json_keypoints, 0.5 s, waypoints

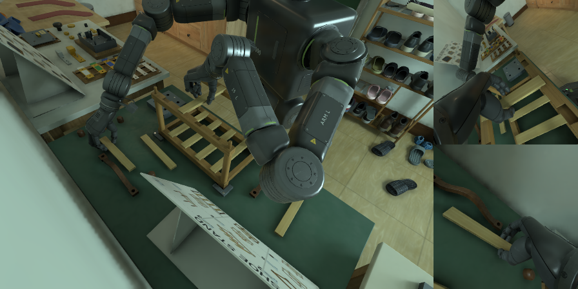R 635 -70 16, 0 0 -100, 92 38 0, 21, tips 15 28 124, 24 64 125, 7 65 125, -10 42 57, -22 41 51. L 308 20 205, -2 -1 -100, -36 93 0, 36, tips 15 -21 124, 24 -72 126, 6 -72 125, -10 -40 66, -21 -39 60. Base. Camera 533 550 635, -32 -58 -75, -91 41 7
{"right": {"points": [635.1, -69.5, 135.7, 615.8, -77.6, 15.7, 653.8, -61.8, 15.6], "thumb": [14.9, 28.3, 124.1], "index": [23.9, 64.4, 125.4], "middle": [6.6, 64.5, 125.1], "ring": [-10.2, 41.6, 56.5], "little": [-21.6, 41.4, 51.5]}, "left": {"points": [310.7, 21.8, 324.8, 298.0, 46.6, 204.7, 318.3, -5.7, 204.9], "thumb": [14.5, -21.1, 124.2], "index": [23.5, -72.3, 125.8], "middle": [6.5, -72.1, 125.2], "ring": [-9.6, -39.9, 65.8], "little": [-21.5, -39.2, 59.7]}, "base": [0.0, 0.0, 0.000]}

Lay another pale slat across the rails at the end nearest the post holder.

{"right": {"points": [636.6, -68.5, 188.7, 622.2, -76.5, 69.1, 644.8, -62.9, 68.4], "thumb": [16.7, 43.5, 119.7], "index": [22.8, 56.7, 123.4], "middle": [6.2, 56.7, 122.1], "ring": [-10.0, 43.4, 55.6], "little": [-21.0, 40.6, 52.1]}, "left": {"points": [332.0, 63.9, 355.2, 319.9, 89.2, 235.1, 338.8, 35.9, 235.3], "thumb": [14.6, -21.2, 124.2], "index": [23.5, -72.4, 125.7], "middle": [6.5, -72.2, 125.2], "ring": [-9.7, -39.9, 65.1], "little": [-21.3, -39.2, 59.7]}}
